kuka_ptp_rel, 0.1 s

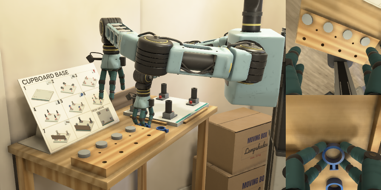R joints 75 41 -95 97 -104 77 -12, 469 -161 -16, 0 0 -100, -34 -94 0, 23, tips 19 -20 131, 19 19 131, -19 19 131, -19 -19 132. L joints 97 31 -85 86 -84 100 -35, 513 123 208, 0 0 -100, 0 -100 0, 112, tips 19 66 131, 19 -66 131, -19 -66 131, -19 66 131. Torso joints 736. Base. Camera 147 1212 512, 22 -94 -27, -97 -23 0

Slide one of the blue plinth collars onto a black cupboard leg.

R: GRIP(19.2)
R: SET_thumb({thumb_x 0.0, thumb_y 1.6, thumb_z -0.4})
R: SET_index({index_x 0.0, index_y -4.4, index_z -1.3})
R: SET_middle({middle_x 0.0, middle_y -2.1, middle_z -1.3})
R: SET_ring({ring_x 0.0, ring_y 3.4, ring_z -1.2})
